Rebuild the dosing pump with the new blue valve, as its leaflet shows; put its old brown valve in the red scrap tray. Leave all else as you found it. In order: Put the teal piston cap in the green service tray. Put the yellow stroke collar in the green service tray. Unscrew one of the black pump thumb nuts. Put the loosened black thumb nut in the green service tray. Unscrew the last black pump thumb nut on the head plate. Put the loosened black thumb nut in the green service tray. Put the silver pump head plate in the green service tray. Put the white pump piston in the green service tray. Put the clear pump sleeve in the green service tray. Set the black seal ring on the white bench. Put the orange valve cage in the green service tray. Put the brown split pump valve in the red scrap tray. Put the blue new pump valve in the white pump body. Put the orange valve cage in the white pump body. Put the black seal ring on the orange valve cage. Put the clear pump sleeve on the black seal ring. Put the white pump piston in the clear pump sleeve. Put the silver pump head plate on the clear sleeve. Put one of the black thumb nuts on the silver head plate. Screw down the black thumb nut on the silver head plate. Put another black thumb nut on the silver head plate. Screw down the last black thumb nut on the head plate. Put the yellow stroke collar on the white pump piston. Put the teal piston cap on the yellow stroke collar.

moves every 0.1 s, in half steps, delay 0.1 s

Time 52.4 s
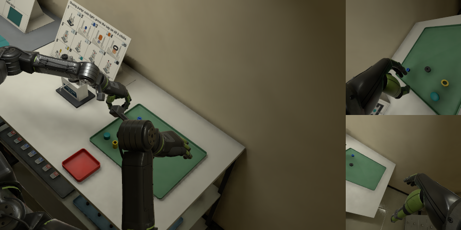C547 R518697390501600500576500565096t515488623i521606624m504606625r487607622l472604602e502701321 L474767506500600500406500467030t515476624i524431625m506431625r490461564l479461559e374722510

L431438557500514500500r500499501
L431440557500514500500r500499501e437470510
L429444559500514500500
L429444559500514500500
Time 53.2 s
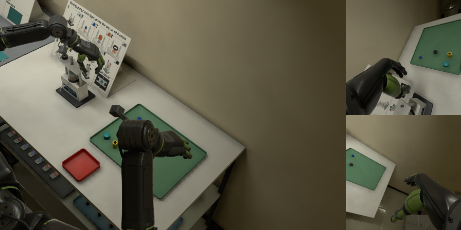C547 R518697391501600500576500565096t515488623i521606624m504606625r487607622l472604602e502701321 L444743532500600501401500488030t515476624i524431625m506431625r490460566l478461560e349714512

L426454562500516500500
L426456562500516500500e480484496
L424460562500514500500e486480497
L426466562500516500500
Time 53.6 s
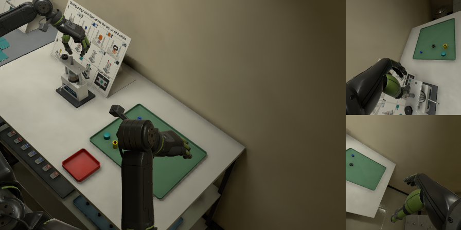C547 R518697391501600500576500565096t515488623i521606624m504606625r487607622l472604602e502701321 L428734547501600500400501500030t515476624i524431625m506431625r490460566l478461560e343710511

L431496557500518502500
L442524548500518500500
L465540530500514500500
L485538512502508502500
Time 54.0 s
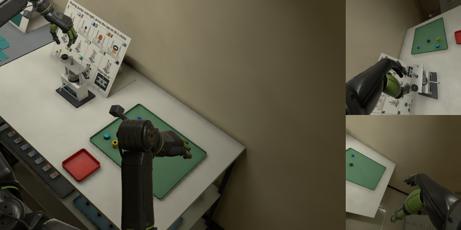C547 R518697391501600500576500565096t515488623i521606624m504606625r487607622l472604602e502701321 L416737557501600500401501512030t515476624i524431625m506431625r490460566l478461560e343711511

L498522500502504502500
L500506498
hold
hold
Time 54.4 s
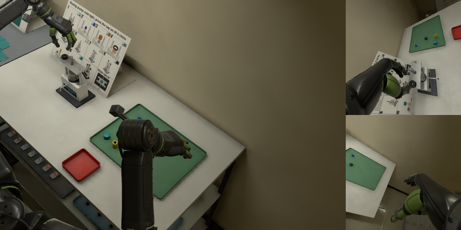C547 R518697391501600500576500565096t515488623i521606624m504606625r487607622l472604602e502701321 L416741558500600500401500514030t515476624i524431625m506431625r490460566l478461560e343713511

hold
L498514498
L496530500
L496544500
L498550500
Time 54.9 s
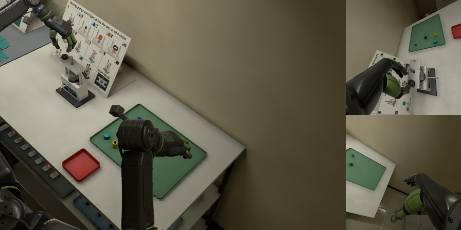C547 R518697391501600500576500565096t515488623i521606624m504606625r487607622l472604602e502701321 L415745558500600500401500514030t515476624i524431625m506431625r490460566l478461560e342715511

L498542498
L498526498
L500510498
hold
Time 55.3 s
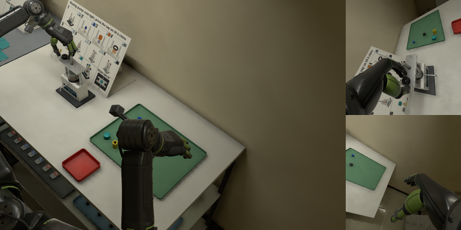C547 R518697391501600500576500565096t515488623i521606624m504606625r487607622l472604602e502701321 L415754558500600500401500514030t515476624i524431625m506431625r490460566l478461560e341717510

hold
hold
Lt500496500i500504500m500505500
hold
Lt500496500i500504500m500505500
